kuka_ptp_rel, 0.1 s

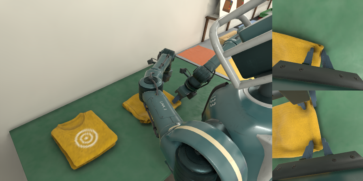R joints 108 48 -120 139 -122 66 100, 377 -145 21, 42 10 -90, 0 -99 -11, 29. L joints 87 -22 -90 42 77 -89 -117, 513 -142 20, 15 10 -98, -1 -99 -10, 27. Torso joints 257. Base. Camera -35 467 638, 61 -50 -62, -65 -76 -1

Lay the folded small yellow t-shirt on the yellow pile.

R: PTP_REL {A1 -0.14, A2 -0.65, A3 0.28, A4 -0.22, A5 0.24, A6 0.18, A7 0.29}
R: GRIP(19.9)
L: PTP_REL {A1 -0.01, A2 0.58, A3 0.03, A4 0.82, A5 -0.03, A6 -0.05, A7 0.23}
L: GRIP(19.5)
